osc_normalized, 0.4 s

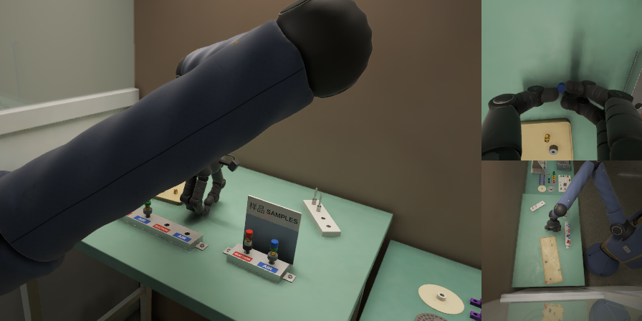R 456 -679 9, 0 0 -100, -69 72 0, 5, tips 0 -16 159, 15 14 160, -15 9 159. Base. Camera -394 -479 501, 88 -30 -37, -28 -95 9

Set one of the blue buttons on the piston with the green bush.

[-0.029, 0.159, 0.225, 0.000, 0.000, 0.000, 1.00, 0.000, 0.000, 0.000, 0.000, 0.000, 0.000, 0.000, -0.007, -0.001, 0.000, 0.000, 0.000]
